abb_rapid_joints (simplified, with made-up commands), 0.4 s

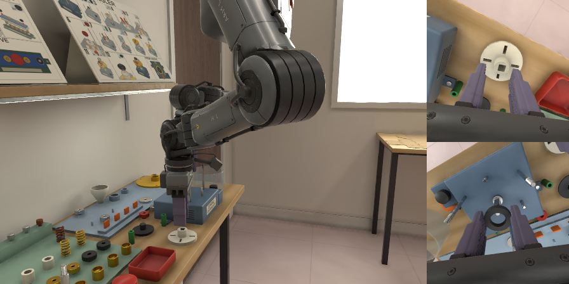R joints -5 18 -65 118 14 -100 68, 183 -2 132, 0 0 -100, 26 97 0, 37. L joints -35 26 -37 121 16 -77 43, 135 150 56, 0 0 -100, -26 97 0, 35. Torso joints 579. Base. Camera -174 819 383, 31 -93 -19, -95 -31 -1
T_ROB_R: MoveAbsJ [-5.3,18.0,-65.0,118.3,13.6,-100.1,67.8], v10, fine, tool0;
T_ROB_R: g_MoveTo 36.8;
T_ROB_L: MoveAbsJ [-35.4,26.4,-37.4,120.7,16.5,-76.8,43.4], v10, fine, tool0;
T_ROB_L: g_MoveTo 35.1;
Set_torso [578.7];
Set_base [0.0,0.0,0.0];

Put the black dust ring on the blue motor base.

T_ROB_R: MoveAbsJ [-5.7,17.9,-64.9,117.5,13.7,-99.2,67.7], v20, fine, tool0;
T_ROB_R: g_MoveTo 0.9;
T_ROB_L: MoveAbsJ [-36.1,25.5,-36.2,119.6,15.7,-75.8,42.7], v20, fine, tool0;
